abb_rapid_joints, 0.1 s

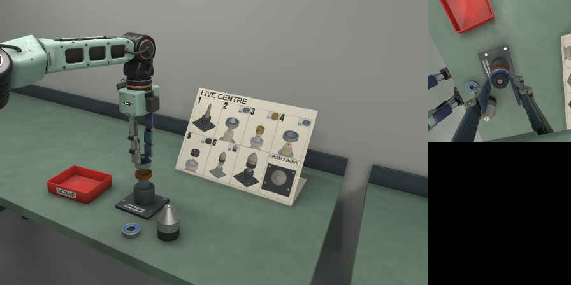R joints -51 60 -75 67 57 89 79, 607 177 168, 0 -1 -100, 100 -1 0, 41. Torso joints 348. Base. Camera -59 -362 582, 82 40 -41, 46 -89 5
MoveAbsJ [-50.6,60.4,-75.1,66.6,56.6,89.1,78.9], vmax, fine, tool0;
g_MoveTo 41.3;
Set_torso [347.9];
Set_base [0.0,0.0,0.0];

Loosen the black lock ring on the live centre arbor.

MoveAbsJ [-51.1,62.3,-78.1,66.5,59.4,90.7,105.8], vmax, fine, tool0;
Set_torso [349.0];
Set_base [0.0,-0.2,0.0];
